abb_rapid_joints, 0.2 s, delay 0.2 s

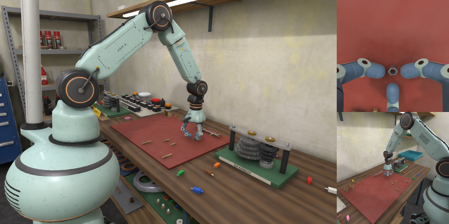R joints 20 39 103 5 31 -80, 451 -174 823, 0 0 -100, 57 82 0, 25, tips 0 -20 132, 18 10 132, -18 10 133. Torso joints 276. Base. Camera -362 -630 1246, 76 58 -30, 61 -79 1
MoveAbsJ [19.9,39.1,102.8,5.2,30.7,-79.5], vmax, fine, tool0;
g_MoveTo 24.9;
Set_thumb [0.0,-20.5,132.3];
Set_index [17.7,10.3,132.2];
Set_middle [-17.7,10.2,132.6];
Set_torso [275.9];
Set_base [0.0,0.0,0.0];

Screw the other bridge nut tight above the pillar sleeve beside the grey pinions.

MoveAbsJ [19.9,40.9,102.5,5.4,29.3,-81.5], vmax, fine, tool0;
g_MoveTo 24.7;
Set_thumb [0.0,-20.4,132.3];
Set_index [17.6,11.0,132.1];
Set_middle [-17.6,10.1,132.6];
Set_base [0.0,-0.1,0.0];
